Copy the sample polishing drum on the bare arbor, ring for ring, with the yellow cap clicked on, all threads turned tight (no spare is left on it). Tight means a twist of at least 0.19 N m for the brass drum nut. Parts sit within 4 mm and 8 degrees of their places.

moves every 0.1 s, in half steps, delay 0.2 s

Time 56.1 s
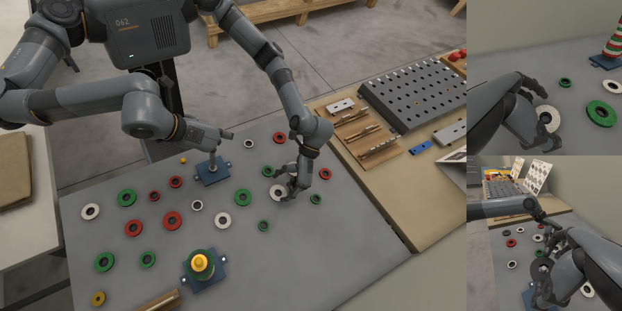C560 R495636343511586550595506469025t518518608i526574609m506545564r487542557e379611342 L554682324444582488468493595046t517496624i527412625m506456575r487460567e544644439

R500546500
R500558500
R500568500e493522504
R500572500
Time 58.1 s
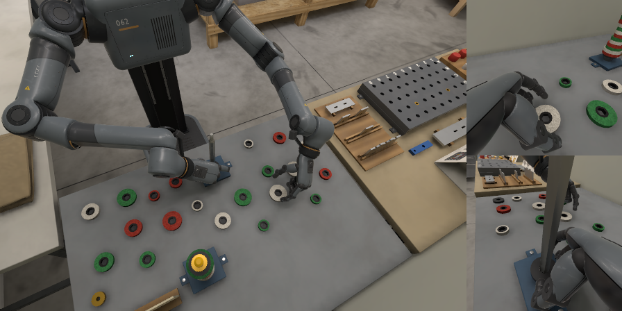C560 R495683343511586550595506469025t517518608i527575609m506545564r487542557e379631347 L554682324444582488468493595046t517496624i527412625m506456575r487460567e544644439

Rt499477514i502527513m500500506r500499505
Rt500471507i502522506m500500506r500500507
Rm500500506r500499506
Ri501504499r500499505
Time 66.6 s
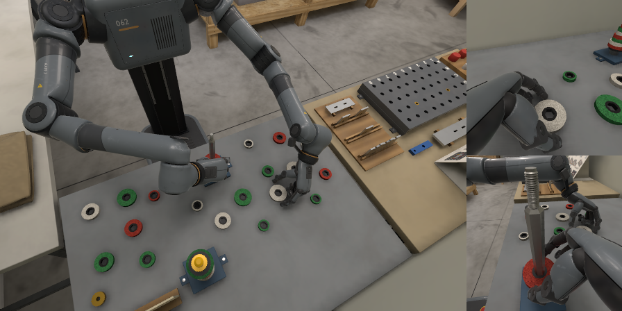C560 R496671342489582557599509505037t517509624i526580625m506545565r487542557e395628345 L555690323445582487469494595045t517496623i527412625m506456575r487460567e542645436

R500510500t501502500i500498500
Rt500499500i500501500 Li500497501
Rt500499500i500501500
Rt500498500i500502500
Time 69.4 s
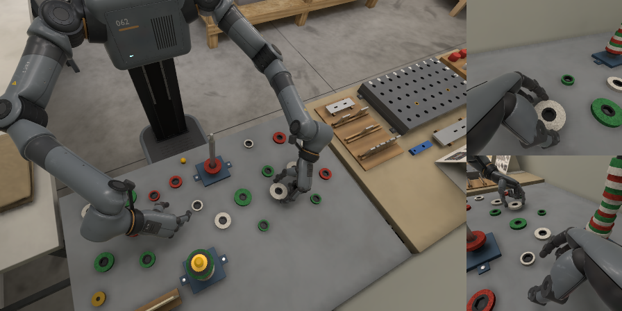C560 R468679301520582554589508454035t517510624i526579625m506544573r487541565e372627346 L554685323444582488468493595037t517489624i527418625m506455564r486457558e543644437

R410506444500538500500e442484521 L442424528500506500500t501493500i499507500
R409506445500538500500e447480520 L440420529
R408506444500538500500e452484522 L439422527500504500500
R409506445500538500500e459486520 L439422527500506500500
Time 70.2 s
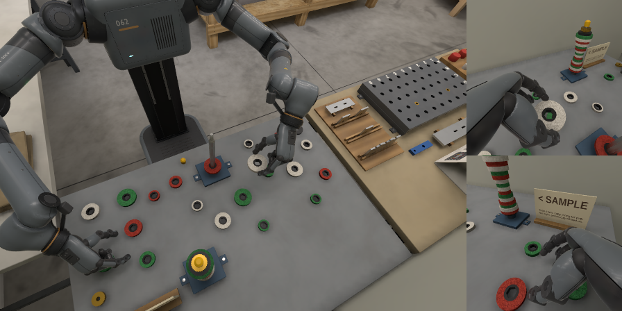C560 R432681277545582536553509415039t517508624i527585625m506544575r487540567e349621355 L532656333444582490474493596036t517489624i527418625m506455564r486457558e550640449

R471502483500512500500 L437422527
R488500491500506500500 L439422527500506500500
R496500498 L443428525
L465456516
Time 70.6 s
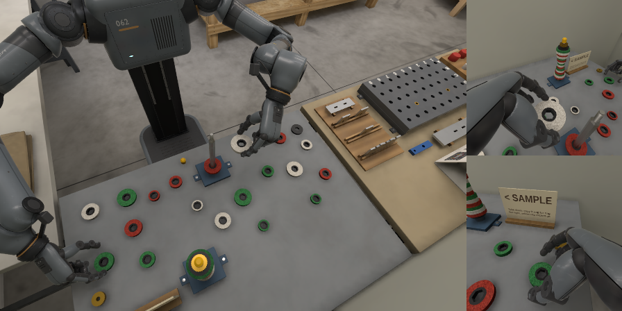C560 R419683269551582526535509407039t517508624i527585625m506544575r487540567e346620357 L516637340444582493477493597036t517489624i527418625m506455564r486457558e552635449

L489486504
L500498500
hold
L498500501500502500500t502493499i499507499
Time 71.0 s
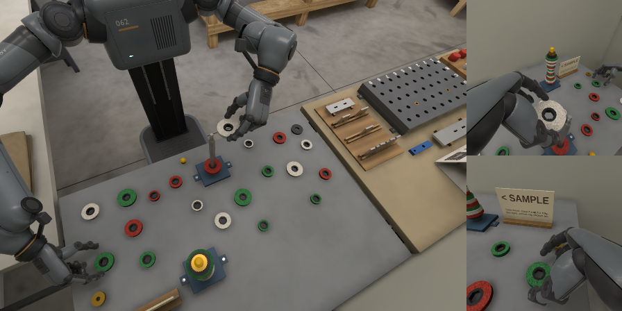C560 R418683268551582526533509406039t517508624i527585625m506544575r487540567e346619357 L508627343443582494479493598036t517489624i527418625m506455564r486457558e553632447

L490502499
L480504498501500502500
R503510501 L465506496
R506520499 L455508495500500504500
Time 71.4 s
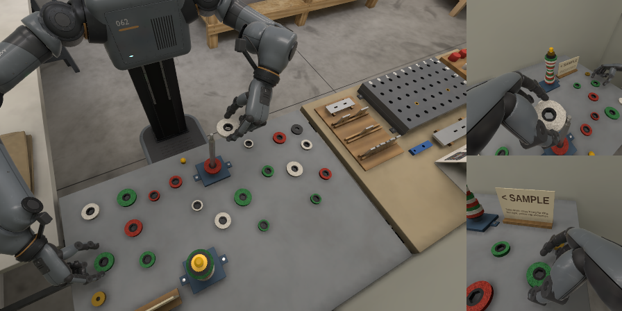C560 R418683268551582526533509406039t517508624i527585625m506544575r487540567e346619357 L508627343443582494480493598037t517489624i527418625m506455564r486457558e553632447

R506528499 L460514496
R503528498t500502500i500498500 L472522496
R503522501497500499500t500508500i499493500 L486528499
R500512500t500511500i499489500 L494532501
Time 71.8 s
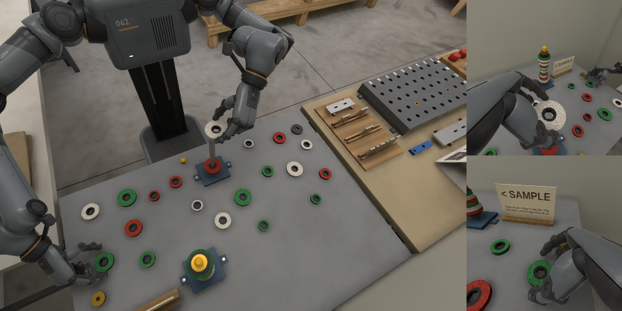C560 R419686268551582526533509406039t517508624i527585625m506544575r487540567e347621356 L500629342441581495480492598037t517489623i527418625m506455564r486457558e551634444

R498506501500500500500t500499500i500500499 L498532501500498500500
Rt500505499i500497499m500500498r500500499 L500534500
Rt500507499i500495499m500500497r500500497 L501542497
L501546497
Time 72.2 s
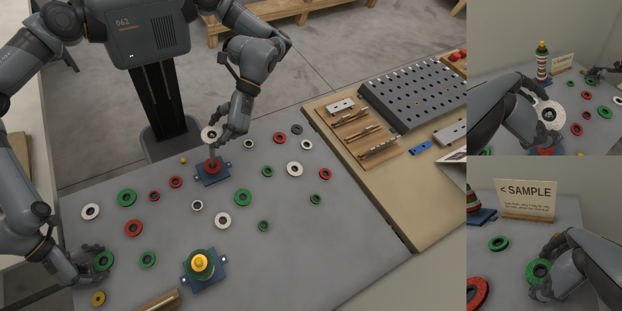C560 R419689268552582525534508406032t518513624i526578625m506544575r487540567e348623356 L497635342441581494480492598037t517489623i527418625m506455564r486457558e550637445

Rt499508500i499493500m500500497r500500497 L502558499
R501504502m500500497r500500497 L502570499
R501502502t499508499i499493499m500500497r500500497 L502576499
Ri499492499m500500497r500500497 L501576497
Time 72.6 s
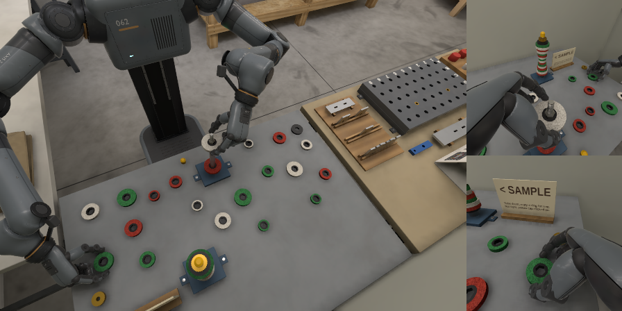C560 R419689268552582525534508406030t518514623i526578625m506544572r487540564e348623356 L497644342441581494480492598037t518490623i527418625m506455564r486457558e549641449

R500502500 L501576497
Rm500500497r500501497 L502576499
L502574499
Rm500500497 L501566497
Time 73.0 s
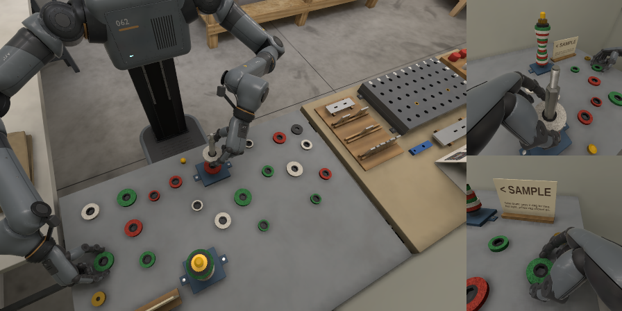C560 R419689268551582525534508406029t517515623i526577625m506544568r487540560e348623356 L497662342441581495480492598037t518490623i527419625m506455564r486457558e547647453

Rr500501499 L502548499
L502526499t500493500i499504500
Lt500498500i500501500
Lt500501500i500499500
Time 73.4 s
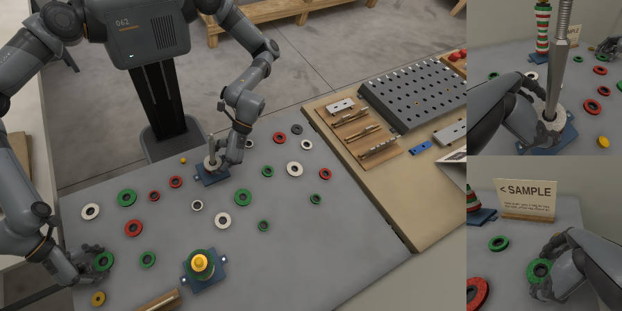C560 R419689268551582525534508406030t517515623i526577625m506544565r487542558e348623356 L497676342441581495480492598037t518490623i527419625m506455564r486457558e544652456

L502502499t500501500i500498500
Lt500501500i500498500
Lt500502500i500497500
Lt500503500i500496500
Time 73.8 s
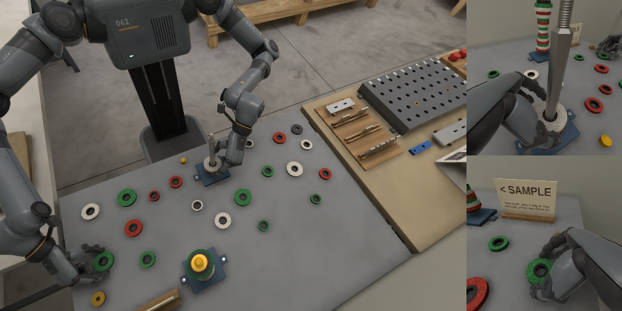C560 R419689268551582525534508406029t517515623i526577625m506544565r487542558e348623356 L498677342442581494480492598039t518492623i527418625m506455564r486457558e544652456

Lt500503500
Lt500501500m500501504r500501503
Lm500501507r500501505
Lt499499500m500501508r500501505
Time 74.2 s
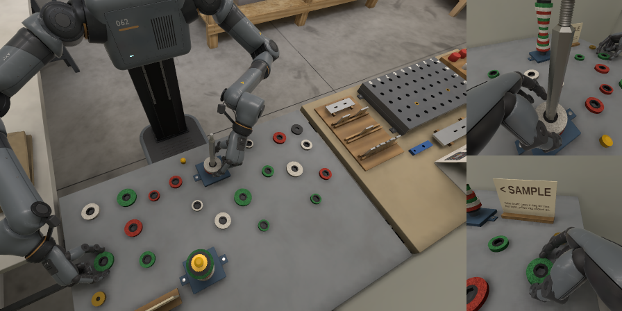C560 R419689268551582525534508406029t517514623i526577625m506544565r487542558e348623356 L498678342442581494480492598043t518494623i527414625m506455564r486457558e544652456

Rt501508500m500501499 Lm500500506r500501505
Lm500500504r500501504
Lr500501503
Lr500501502
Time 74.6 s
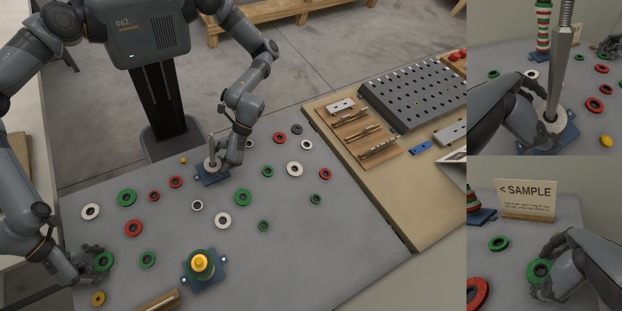C560 R419689268551582525534508406030t517514623i526577625m506544565r487542558e348623356 L498678342442581494480492598043t517495623i527413625m506456572r487459563e544652456

Lm500500501
Lr500500501
L497500499
hold
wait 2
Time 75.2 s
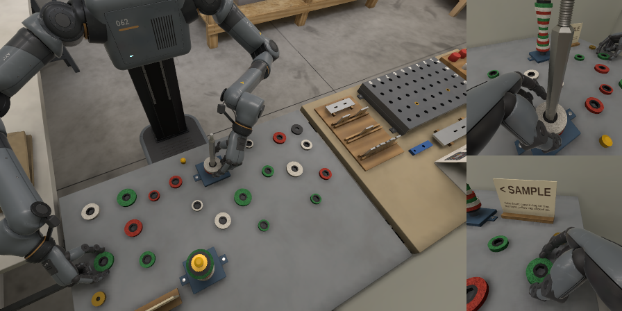C560 R419689268551582525534508406030t518515624i526577625m506545564r487542558e348623356 L498678342442581494480492598043t517494623i527413625m506456575r487460567e544652456

R500496500 L510498501
R501488502 L523496503
R508474505 L541494506
R517462513500496500500 L559492513501502502500t500498500i500502500
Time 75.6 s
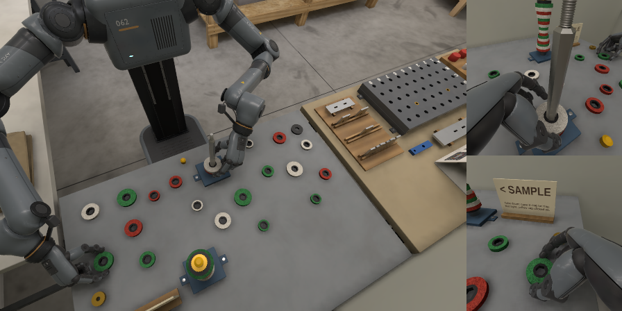C560 R419689268551582525534508406030t518515624i526577625m506545564r487542558e348623356 L498677342442581494480492598043t517494623i527413625m506456575r487460567e544652456

R537452531500490500500 L573494524500508500500t500497500i500504500m500500499r500500499
R554446547500488500500 L580496536500512500500t500499500i500502500m500499500r500500499
R566444559500484500500 L581498549500516500500t500497500i500503500m500500499
R570442563500482500500e494470501 L585500559500518500500t500499500i500499500m500500501r500500501
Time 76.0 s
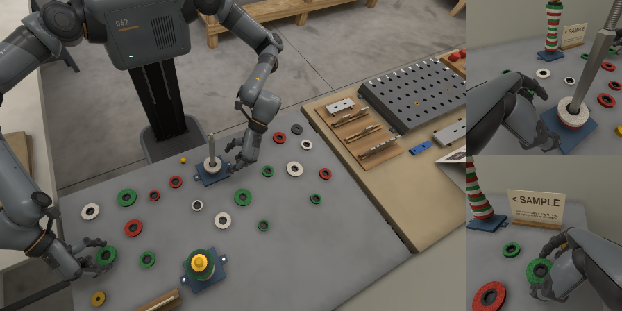C560 R425680273550582527538508408030t517515624i526577625m506545564r487542557e345619357 L512676346441581497483492598040t517493623i527416625m506456575r487460566e547648460

R573440563500482500500e497468499 L586504561500520500500r500500501
R573442563502484499500 L586504561499520498500t500501500i500499500
R573442563502484499500 L584508562501520497500
R573440563500482500500 L583510560502520499500
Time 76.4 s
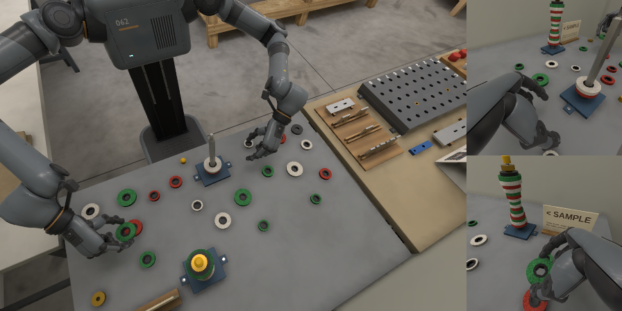C560 R440667287546582533549508413030t517515624i526577625m506545564r487542557e344613357 L530676359442581504496492600039t517491623i527416625m506456575r487460567e551642470

R573440563500482500500 L583514560500520500500
R573442563502482499500 L582518558500520500500
R573442563502482499500 L573520552502518499500e505488497
R573442563500482500500t502508499 L561520543502516499500
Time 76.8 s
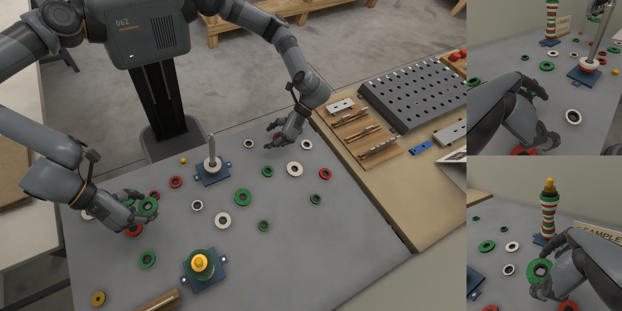C560 R455655300542582539559508420030t517515624i526577625m506545564r487542557e346610355 L549679372444582512510493599040t517492623i527416625m506456575r487460567e552639475

R573442563500484500500 L544514530500510500500
R571442564502484499500e539486476 L525508518500506500500
R571440564502482499500 L512504509
R571440564502482499500
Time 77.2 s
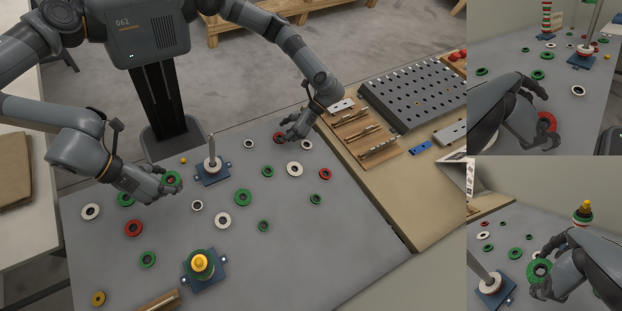C560 R471642315536582544569508428030t518515624i526577625m506545564r487542557e353609351 L560682380445582517519493598040t517492623i527416625m506456575r487460567e552638474

R573440563499484498500
R567446557499484498500
R542466535500490500500
R514488512
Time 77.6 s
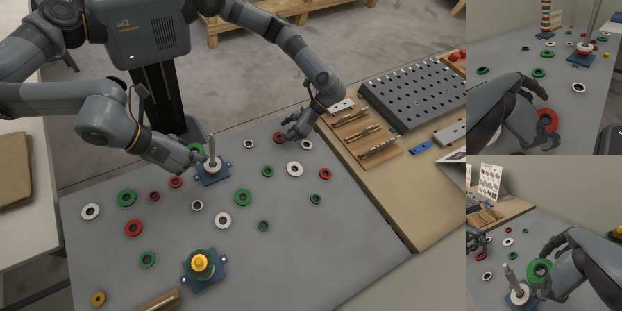C560 R486630329531582548578508437030t518515624i526577625m506545564r487542557e364606346 L561682381445582518520492598040t517492623i527416625m506456575r487460567e552638474

hold
hold
hold
R503502510
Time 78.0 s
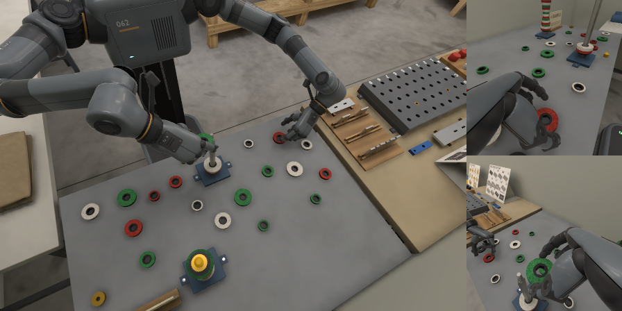C560 R490627332529582549579508440030t518515624i526577625m506545564r487542557e369605344 L561683381446582518520492598040t517492623i527416625m506456575r487460567e552638474

R509502518 L500502500
R514504531500502500500 L501510497
R520504541 L504520495502500499500
R519510540500502500500 L504528495501500497500
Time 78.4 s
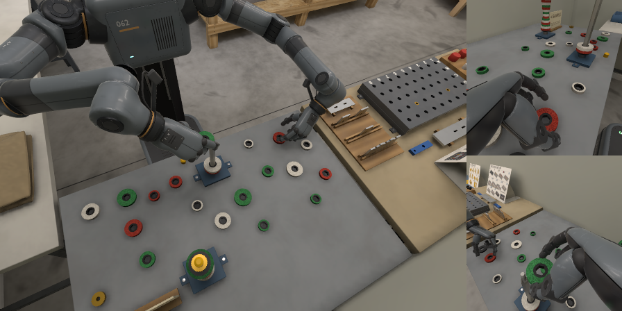C560 R491627334529582549579508439030t518515624i526577625m506545564r487542557e369605344 L561683381445582518520492598040t517492623i527416625m506456575r487460567e552638474

R515518528500502500500 L503532493t500497500i500503500
R507526515e497502499 L501526495t500492500i499509500
R501530506 L501516497t500488500i499511500
R498532501 Lt500498500i500502500m500500499r500500499
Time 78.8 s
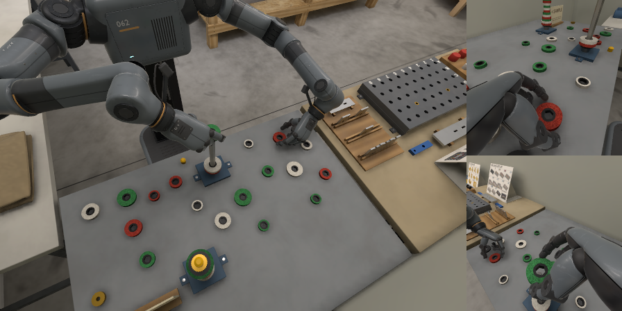C560 R494630342530582549578508438030t518515624i526577625m506545564r487542557e371606344 L562689380446582518520491598038t517491623i527417625m506456575r487460567e552640472

R498534501 Lt500494500i500504500m500500497r500500497
R500538500 Li500505499
R502544499 Lt500493499i499507499m500500497r500500497
R502552499 Lt500492499m500500497r500500497
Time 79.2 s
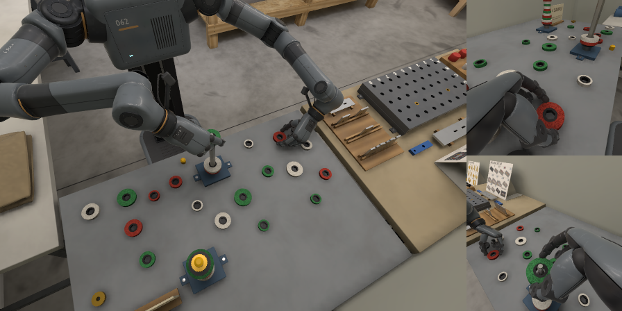C560 R494637342530582549578508438030t518515624i526577625m506545564r487542557e370608344 L563690380447583518520491598031t517487624i526422625m506456574r487460565e551640471

R499566498 Lt500491499m500500497r500500497
R500572500 L498502501i500506499m500500497r500500497
R500574500 L498500501i500507499m500500497r500500497
R498576501
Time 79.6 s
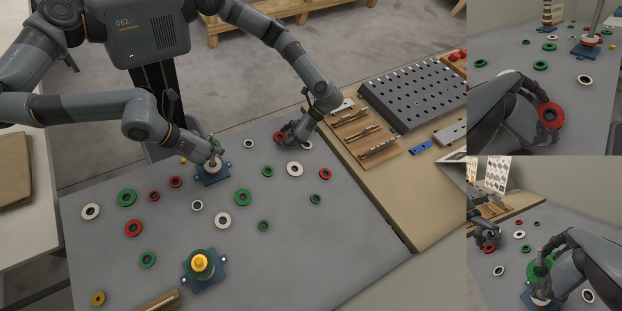C560 R494650342530582549578508438030t518515624i526578625m506545564r487542557e370613344 L563690380447583518520491598030t517486623i526423625m506456570r487460562e551640471

R500574500e500528504 Lm500500497r500499498
R500570500
R498564501
R498546501 Lm500499498r500499499
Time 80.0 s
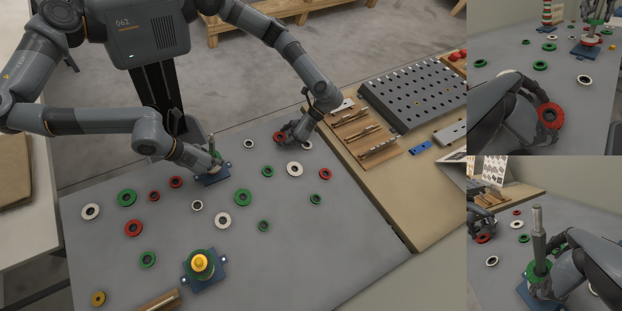C560 R494666342530582549578508438030t518515624i526578625m506545564r487542557e370620345 L562690380447583518520491598030t517486623i526424625m506456567r487459559e551640471

R500526500t501505499i499494499
Rt501502500i500498500
Rt500499500i500501500
Rt500499500i500501500
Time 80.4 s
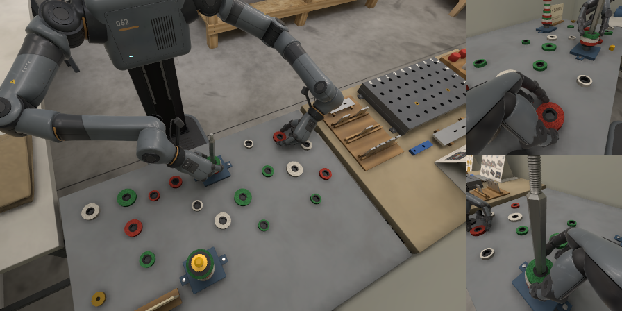C560 R494674342530582549578508438030t518515623i526578625m506545564r487542557e370625346 L562690380447583518520491598031t517486623i526424625m506455564r487458558e551640471

Rt500498500i500502500
Rt500497500i500502500
Rt500496500i500504500
Rm500499503r500499502
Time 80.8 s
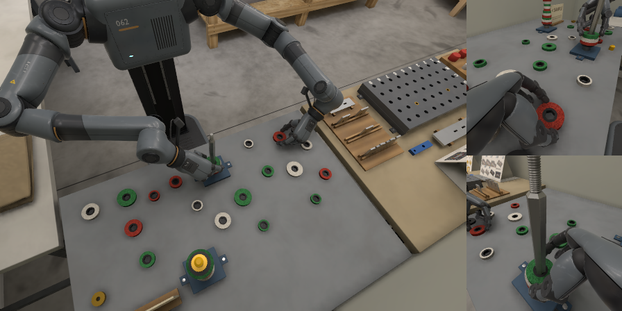C560 R494674342530582549578508438033t518513624i527580625m506545564r487542557e370625346 L562690380447583518520491598031t517486623i526424625m506455564r487458558e551640471

Rt499498500i500502500m500499506r500499505
Rm500498507r500498506
Rm500500507r500499506
Rm500500505r500499504
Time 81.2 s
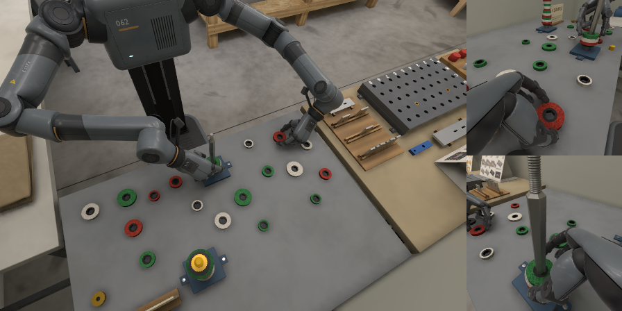C560 R494674342530582549578508438037t518510624i527583625m506544568r487541561e370625346 L562690380447583518520491598031t517486623i526424625m506455564r487458558e551640471

Rr500500503
Rm500500502
hold
R499500498
R495498491 L500496500
R486496480 L498490501
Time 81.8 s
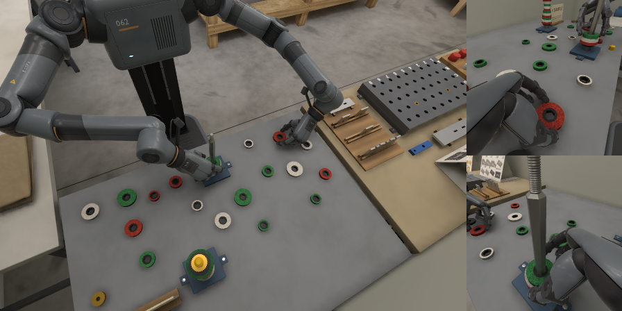C560 R494674342530582549578508438038t517509624i527583625m506544575r487540566e370625346 L562690380447583518520491598031t517486623i526424625m506455564r487458558e551640471

R471494464500502500500 L496478498
R457496451500504500500t500502500i500497500 L489466493
R437502449500508500500t500504500i500495500 L475452482500496500500
R419510455500512500500e437476519 L460442473500494500500
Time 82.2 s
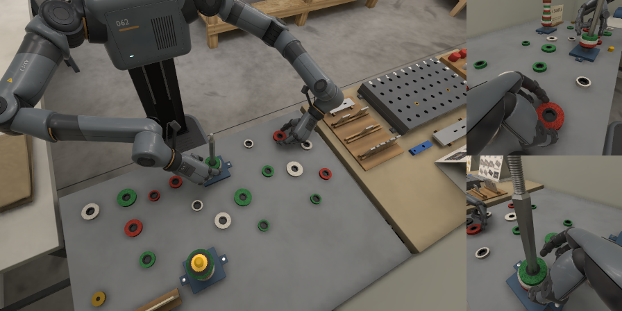C560 R492674339530582549578508438038t517509624i527583625m506544575r487540566e368624347 L562688380446582518520491598030t516486623i526424625m506455564r487458558e552640472

R407516462501516502500t500503500i500496500 L446436465500492500500
R399522468503518501500t500503500 L437432458500490500500
R395524470503520501500t500503500i500498500 L436432457500490500500e509478492
R395524470501520502500t500501500i500497500 L436432457500492500500
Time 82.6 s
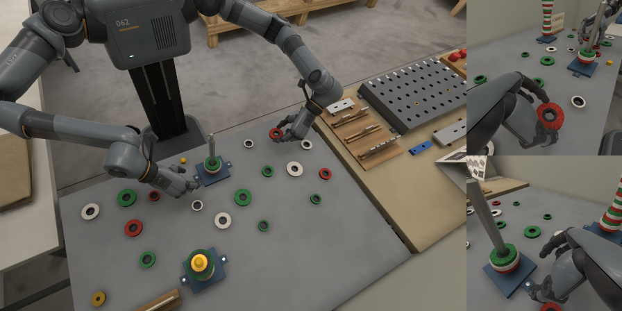C560 R475675327534582546572509431032t517513624i526578625m506544575r487540566e356619351 L554676374446582516516492598030t516486623i526424625m506455564r487458558e553637473

R406522472501518502500t500505500i499493499m500500497r500500498 L436432457500490500500
R421520478501514502500t500501500i500500499m500501500r500500501 L435432458500490500500
R445514482501510502500i500502500m500500501r500500501 L436434457498490501500
R465508488501506502500m500500502 L436434457499490503500
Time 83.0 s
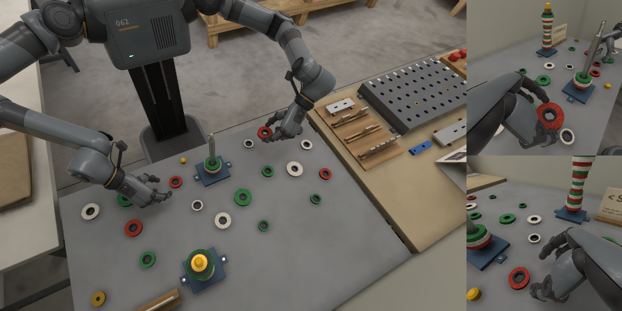C560 R453680321540582541561510421027t517515624i526575625m506544574r487540566e341614359 L540661364445583512509491599030t516486623i526424625m506455564r487458558e554633470

L436432457501490502500
R497500499500502500500 L436432457500490500500
R500500500 L436432457498490501500t502492500
L436432457498492501500
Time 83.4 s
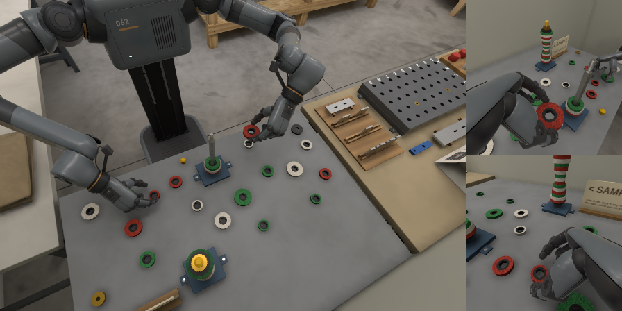C560 R445682318542582540557511418027t517516624i526577625m506544575r487540567e337611362 L526647354443582508502491600030t516486623i526424625m506455564r487458558e556630462

L435432458498492501500
L440438462500490500500
L462462476
L488486491
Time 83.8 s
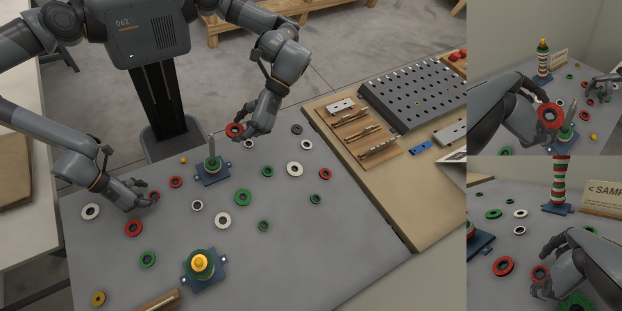C560 R445682318542582539556510418027t517516624i526577625m506544575r487540567e337611363 L514634346443582505496491600030t516486624i526423625m506455564r487458558e555626450

hold
hold
L501500502
hold
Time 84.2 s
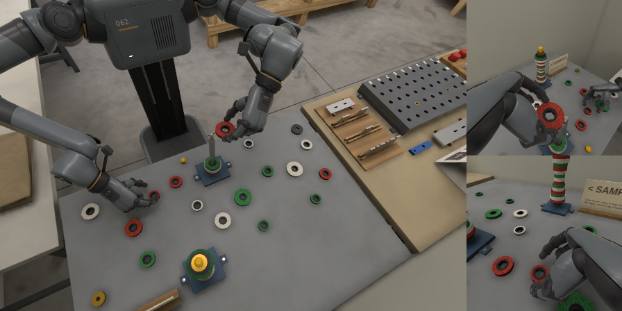C560 R445683318542582539556511418027t517516624i526577625m506544575r487540567e337611363 L507627341443582503493491599030t517486624i526423625m506455564r487458558e554624445

L494500501
L487502501
L474506499
L461510500502498499500
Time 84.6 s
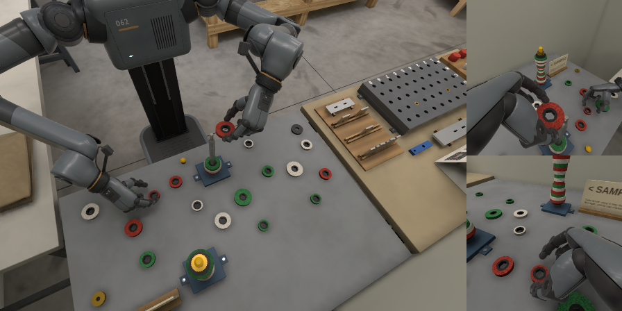C560 R445683318542582539556510418027t517516624i526577625m506544575r487540567e337611363 L507627342443582503493491599030t517486624i526423625m506455564r487458558e554624445

L461516500
L471522499502500499500
L486528499
L496532500
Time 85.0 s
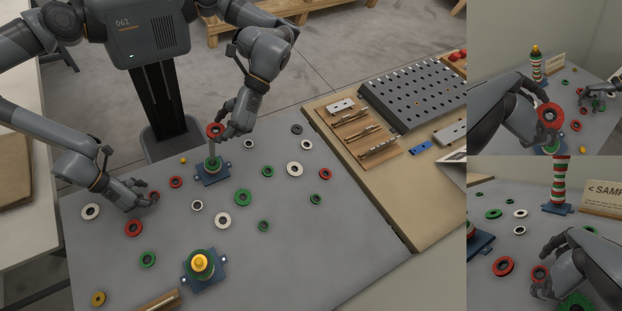C560 R445682318542582539556511418027t517516624i526577625m506544575r487540567e337611363 L501629342443582503492491599030t517486624i526423625m506455564r487458558e554625443

L500534500
L500536500
L500540500
L500550500
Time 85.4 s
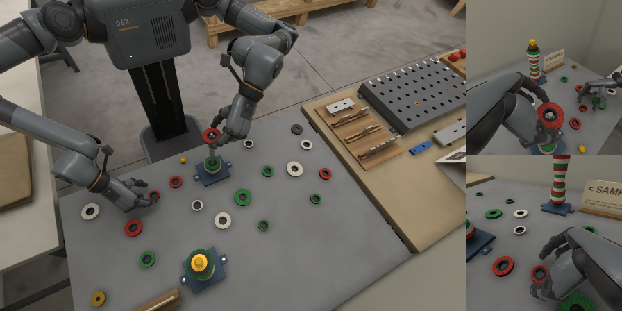C560 R445682318542582539556511418027t517516624i526577625m506544575r487540567e337611363 L498636341443582504492490599030t517486624i526423625m506455564r487458558e553628444

L500562500
L500572500
L502576499
L502578499
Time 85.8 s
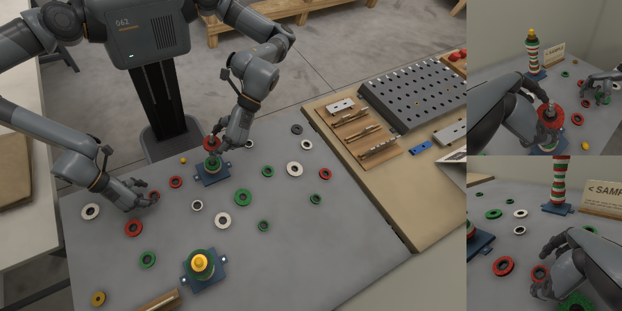C560 R445682318542582539556510418027t517516624i526577625m506544575r487540567e337611363 L498645342443582504492490599031t517486624i526424625m506455564r487458558e552633446

L500576500500498500500
L499572498
L501558497
L502536499
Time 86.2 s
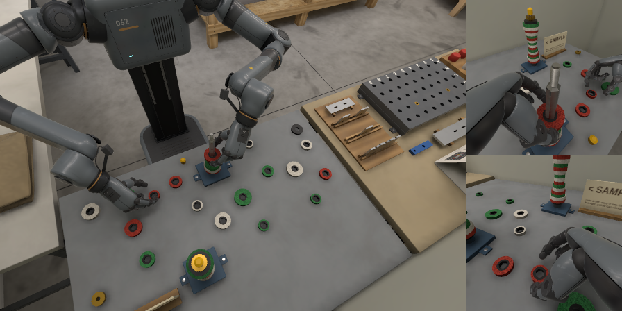C560 R445682318542582539556510418027t517516624i526577625m506544575r487540567e337611363 L498663342443582504492490599031t517486624i526424625m506455564r487458558e550639450

L500518500t501495500i500503500
L499506498500500500500t500499500i500499500
Lt500501500
L500500500t500501500i500498500
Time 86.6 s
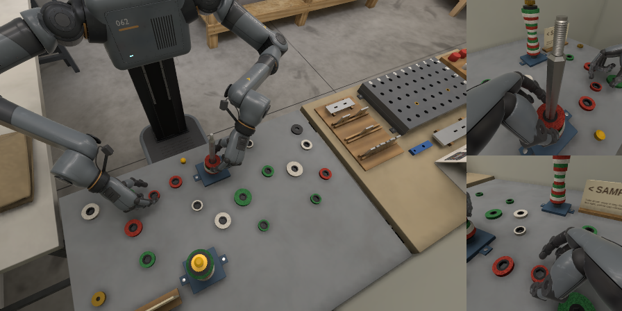C560 R445682318542582539556510418027t517516624i526577625m506544575r487540567e337611363 L498672342443582504492490599031t517487624i526424625m506455564r487458558e549643451

Lt500502500i500498500
Lt500502500i500497500
Lt500504500i500496500
Lt500502500i500496500m500500502r500500501
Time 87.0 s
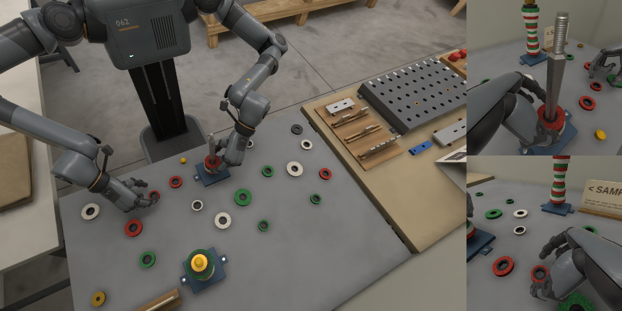C560 R445683318542582539556510418027t517516624i526577625m506544575r487540567e337611363 L498673342443582504492490599034t516489624i526422625m506455564r487458558e549643451

Lm500501505r500501505
Lt500499500m500500506
Lm500500506r500501506
Lm500500505r500501505
